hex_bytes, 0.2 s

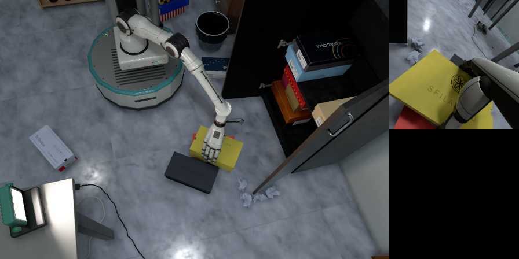R 211 1588 642, 6 100 6, -33 8 -94, 136, tips 23 -30 167, 30 163 167, 5 161 173, -18 159 167, -40 155 140. Base. Camera 1747, 4 90 43, 100 -5 0

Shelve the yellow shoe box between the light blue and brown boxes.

8027F67A9800800800000800800800800800800800800800800800800800800800800800800
